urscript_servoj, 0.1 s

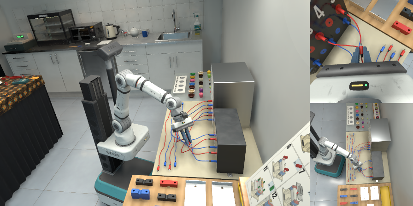R joints 11 13 96 -21 41 36, 644 -164 111, 47 -33 -82, -57 -82 0, 11. Torso joints 226. Base. Camera 998 -1059 909, -45 75 -49, 88 46 -11
servoj([0.1879, 0.2237, 1.6738, -0.3661, 0.7113, 0.6326])
rq_move(230)
set_torso([0.226])
set_base([0.000, 0.000, 0.0000])

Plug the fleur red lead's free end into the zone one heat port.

servoj([0.1707, 0.2035, 1.6788, -0.2382, 0.6893, 0.4116])
rq_move(255)
